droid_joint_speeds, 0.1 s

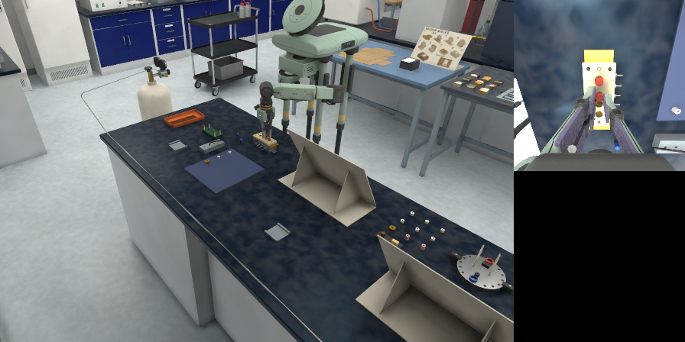R joints -92 103 74 127 70 95 54, 552 160 83, 0 0 -100, 100 -2 0, 12. Torso joints 609. Base. Camera 1719 1460 1027, -54 -63 -56, -76 65 0

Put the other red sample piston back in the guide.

[0.00, -0.03, 0.05, 0.03, 0.05, -0.03, -0.01, 1.00, 0.000, 0.000, 0.000, 0.00]
